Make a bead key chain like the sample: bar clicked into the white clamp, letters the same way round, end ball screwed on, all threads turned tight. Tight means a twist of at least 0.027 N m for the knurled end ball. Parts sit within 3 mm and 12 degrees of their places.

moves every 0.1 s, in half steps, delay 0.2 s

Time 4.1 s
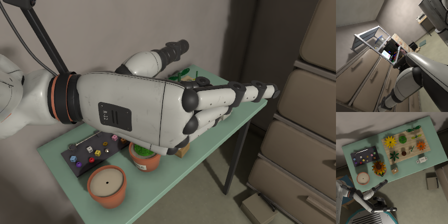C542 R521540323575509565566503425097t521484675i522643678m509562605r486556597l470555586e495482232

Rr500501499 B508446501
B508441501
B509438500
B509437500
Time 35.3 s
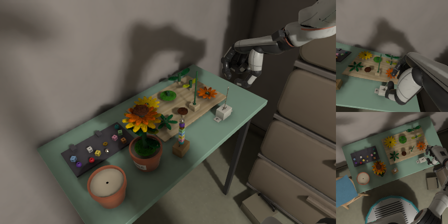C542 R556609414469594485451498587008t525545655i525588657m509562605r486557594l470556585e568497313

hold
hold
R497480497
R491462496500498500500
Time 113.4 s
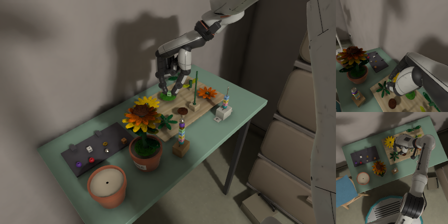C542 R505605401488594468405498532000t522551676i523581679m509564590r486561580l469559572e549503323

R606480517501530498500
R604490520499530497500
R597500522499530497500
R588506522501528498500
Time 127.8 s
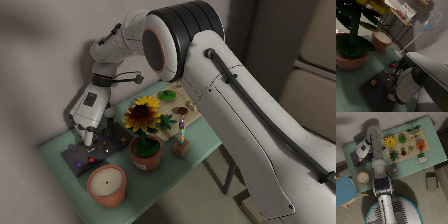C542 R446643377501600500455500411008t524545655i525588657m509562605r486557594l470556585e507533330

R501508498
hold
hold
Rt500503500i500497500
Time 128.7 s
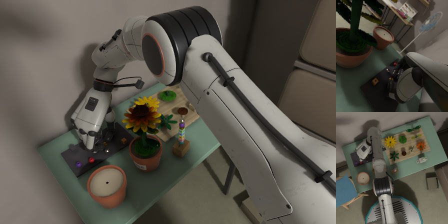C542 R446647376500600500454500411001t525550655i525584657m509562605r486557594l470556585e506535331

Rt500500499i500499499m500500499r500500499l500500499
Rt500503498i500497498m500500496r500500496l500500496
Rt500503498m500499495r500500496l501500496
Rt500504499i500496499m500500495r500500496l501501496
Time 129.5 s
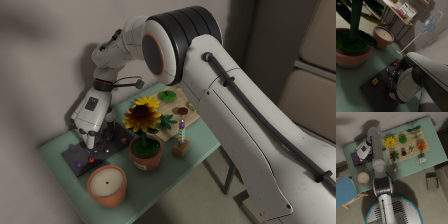C542 R446646376500600500454500411000t524551655i526580657m509562598r486557588l470557579e506535331

R503486499t501505498m500500496r499501496l500501497
R504470500m500501496r499501497l500501497
R520454509500508500500
R542446520498516499500m500502498r500502498l500501498
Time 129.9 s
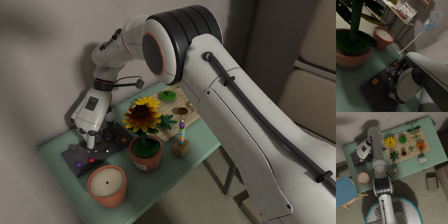C542 R446646376500600500454500411000t524551655i526580656m509562593r486558583l470558575e506534331

R567444531496524500500
R585448536496530500500
R593454537498534499500m500500499r499502499
R594458535498534499500
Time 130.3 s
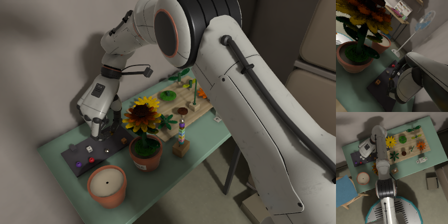C542 R454635380501600499445500416000t524551655i526580656m509564590r486560580l469559572e513526330

R596458534498534499500
R594458533499534497500
R593458531499534497500
R596458530501534498500
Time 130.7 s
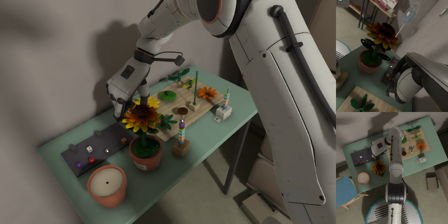C542 R475626388500600498425498434000t524551655i526580656m509564589r485561579l469559572e527515329

R597458528500532500500
R597458528500532500500
R598460526501532498500
R596462523501532498500
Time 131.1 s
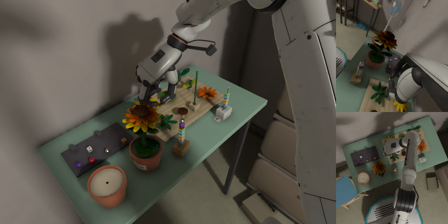C542 R495617395499600497411498455000t524551655i526580656m509564589r485561579l469559572e540507326

R596464523503534499500
R600468525503534499500
R599476527501536498500
R592484528501536498500
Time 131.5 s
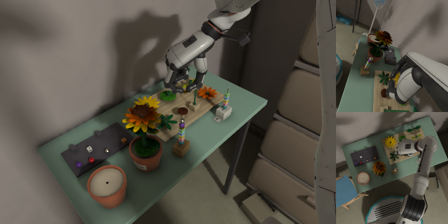C542 R516609401498600498402498479000t524551655i526580656m509564589r485561579l469559572e550501321

R588490528501536498500
R583498529502534496500
R571506528503528497500
R561512526503526497500
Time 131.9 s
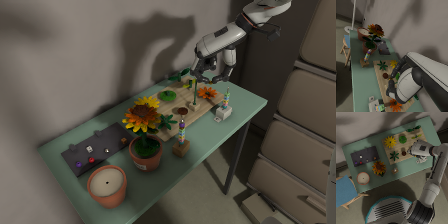C542 R537605407498600498400498507000t524551655i526580656m509564589r485561579l469559572e559499318

R546518519502520496500
R531520513502514496500
R515520506
R504518500
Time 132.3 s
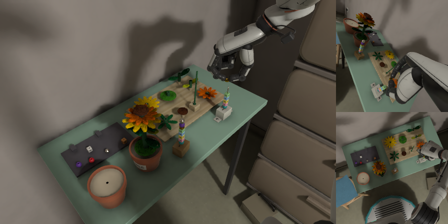C542 R551608413499600499403499526000t524551655i526580656m509564589r485561579l469559572e564500319

R499510497501500498500
hold
R498496499
hold
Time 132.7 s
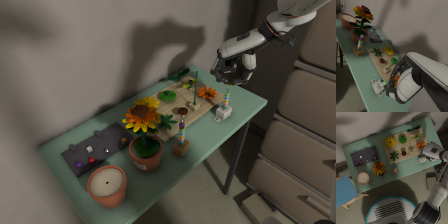C542 R553612414500600499404500529000t524551655i526580656m509564589r485561579l469559572e565501320

hold
R499500497
R497504497
R496506498
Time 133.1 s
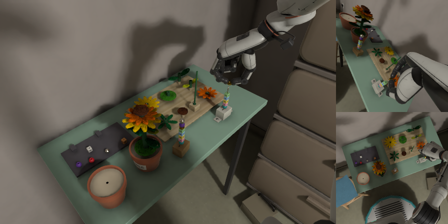C542 R553612414500600500404500529000t524551655i526580656m509564589r485561579l469559572e565501320

R496504498
R499502497
R499502497
R501502498
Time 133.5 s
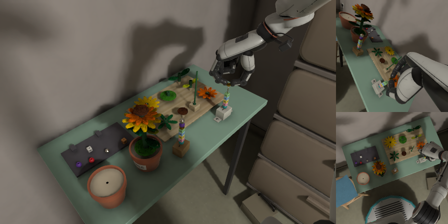C542 R553613414500600500404500529000t524551655i526580656m509564589r485561579l469559572e565501320

R499502497
R499502497
R499502497
R501504498
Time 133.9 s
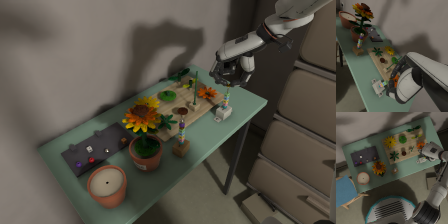C542 R553614414500600500404500529000t524551655i526580656m509564589r485561579l469559572e565502320

R501506498i500497499
R499498497
hold
hold
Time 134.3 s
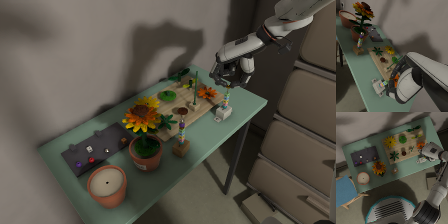C542 R553615414500600499404500529000t524551655i526580657m509564589r485561579l469559572e565502321

Rt502506497i501496498
hold
hold
hold
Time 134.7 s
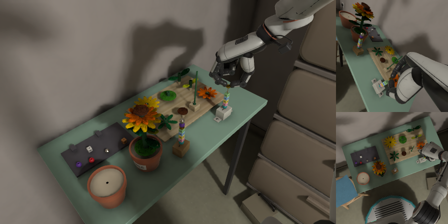C542 R553615414500600500404500529000t525551655i526580657m509564589r485561579l469559572e565502321

hold
R499500497
hold
R499500497
R499500497
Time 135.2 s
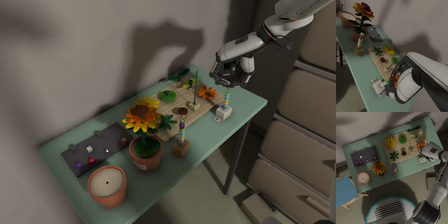C542 R553615414500600500404500529000t525551655i526580657m509564589r485561579l469559572e565502321

R501502498
R501502498
R499504497
R499504497
R499504497
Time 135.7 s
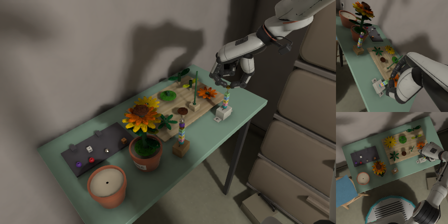C542 R553615414500600500404500529000t525551654i526580657m509564589r485561579l469559572e565502321

hold
hold
R499506497
R499514497
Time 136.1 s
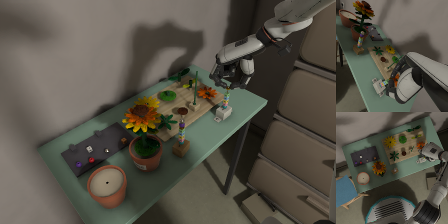C542 R553616414500600499404500529000t525551655i526580657m509564589r485561579l469559572e566503321

R501516498
R501514498
R501510498
R499506497t500504498i500497499
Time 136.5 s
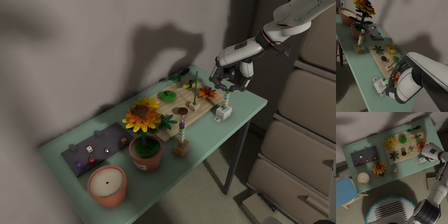C542 R553620414500600499404500529000t525551654i526580657m509564589r485561579l469559572e566504322

R499502497t500501500i500499500
Rt500499500i500501500
Rt500498500i500502500
Rt500497500i500503500
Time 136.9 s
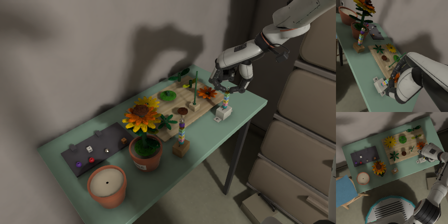C542 R553621414500600500404500529000t525551655i526580657m509564589r485561579l469559572e566504323

Rt500495500i499506500m500499504r500499502l500499502
Ri499506500m500499508r500500505l501497507
Rm500499508r500498505l501498505
Rm499500509r500497509l502497505
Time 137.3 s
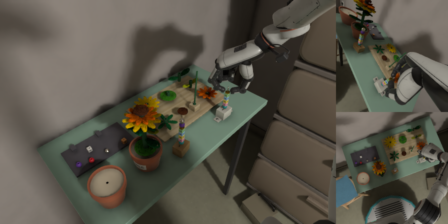C542 R553621414500600500404500529006t525547655i525586657m509563591r485560581l468558573e566504323

Rm499499508r500498507l501498504
Rt499500500m500499505r500501505l501498504
Rm500500503r500500503l501500503
hold
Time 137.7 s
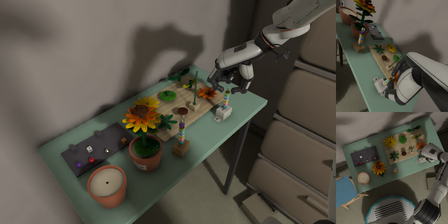C542 R553621414500600500404500529009t525545655i525589657m509562603r486558591l470555581e566504323

Rm500500502r500499502l500501502
Rm500500501
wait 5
R499498497
hold
hold
R498478495
R496460490500498500500
R486452466499490502500
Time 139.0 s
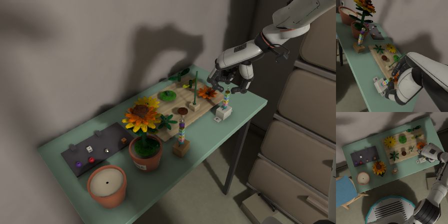C542 R553621414500600500404500529009t524545655i525589657m509561605r486557594l469555584e566504323

R474458443497480503500
R453466430497470503500
R436476431494466504500
R416488443490468502500
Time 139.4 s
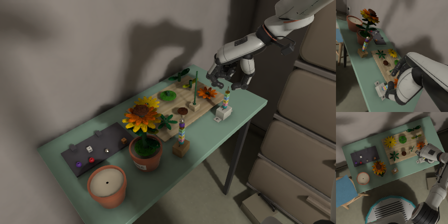C542 R550612408499600499402499522009t524545655i525589657m509561605r486557594l469555584e564499317

R406496460489470500500
R398504474489472500500
R394508483490476498500
R393512485490478498500
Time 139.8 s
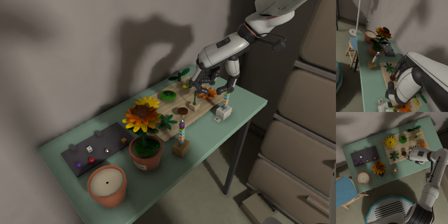C542 R533609396499600494400499498009t524545655i525589657m509561605r486557594l469555584e557496315

R395512486492480499500
R396516484494480500500
R397518482494480498500
R398518479496478500500
